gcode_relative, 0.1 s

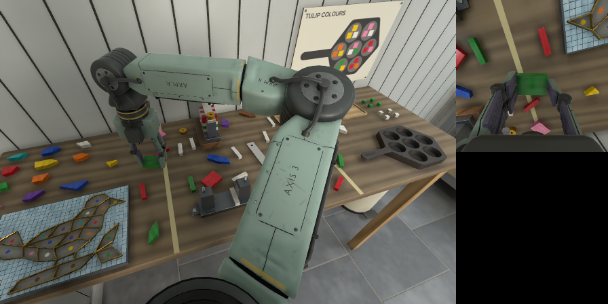R 671 60 68, 1 0 -100, 25 97 0, 49. Base. Camera 234 -24 487, 67 -21 -71, -30 -95 0

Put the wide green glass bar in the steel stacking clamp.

G91 G1 X-13.6 Y-15.6 Z9.6 A0.1 B0.1 C-6.9 S43.4
